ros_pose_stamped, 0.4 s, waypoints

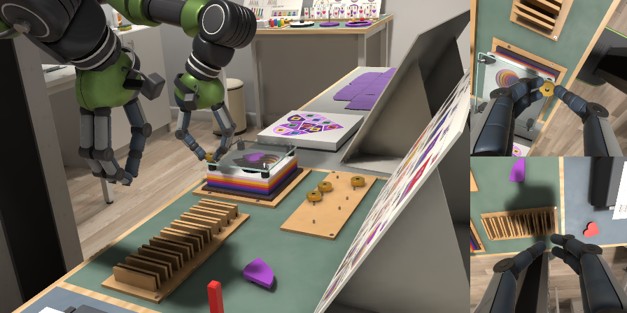R 407 -177 171, 0 0 -100, -1 -100 0, 7, tips 0 -13 145, 12 11 146, -12 11 146. L 341 118 79, 8 0 -100, -95 -29 -7, 14, tips 0 16 144, 12 -16 146, -12 -16 146. Base. Camera 850 -637 414, -48 80 -36, 87 49 -8
right_pose: {position: {x: 0.4071, y: -0.1767, z: 0.1714}, orientation: {x: -1.000, y: 0.004, z: -0.002, w: 0.001}}
right_gripper: {position: 0.0066}
right_thumb: {thumb_x: 0.0000, thumb_y: -0.0125, thumb_z: 0.1454}
right_index: {index_x: 0.0115, index_y: 0.0111, index_z: 0.1462}
right_middle: {middle_x: -0.0115, middle_y: 0.0112, middle_z: 0.1463}
left_pose: {position: {x: 0.3415, y: 0.1184, z: 0.0791}, orientation: {x: -0.802, y: 0.596, z: -0.031, w: 0.021}}
left_gripper: {position: 0.0144}
left_thumb: {thumb_x: 0.0000, thumb_y: 0.0160, thumb_z: 0.1441}
left_index: {index_x: 0.0115, index_y: -0.0155, index_z: 0.1455}
left_middle: {middle_x: -0.0115, middle_y: -0.0155, middle_z: 0.1458}
base: {forward: 0.0000, left: 0.0000, turn_left: 0.000}

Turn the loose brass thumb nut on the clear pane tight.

right_pose: {position: {x: 0.4069, y: -0.1758, z: 0.1718}, orientation: {x: -1.000, y: 0.004, z: -0.001, w: 0.003}}
right_gripper: {position: 0.0067}
right_thumb: {thumb_x: 0.0000, thumb_y: -0.0123, thumb_z: 0.1451}
right_index: {index_x: 0.0115, index_y: 0.0103, index_z: 0.1462}
right_middle: {middle_x: -0.0115, middle_y: 0.0105, middle_z: 0.1463}
left_pose: {position: {x: 0.3410, y: 0.1210, z: 0.0796}, orientation: {x: -0.401, y: 0.914, z: -0.045, w: 0.039}}
left_gripper: {position: 0.0000}
left_thumb: {thumb_x: 0.0000, thumb_y: 0.0041, thumb_z: 0.1394}
left_index: {index_x: 0.0115, index_y: -0.0049, index_z: 0.1415}
left_middle: {middle_x: -0.0115, middle_y: -0.0048, middle_z: 0.1418}
base: {forward: 0.0004, left: -0.0001, turn_left: 0.000}
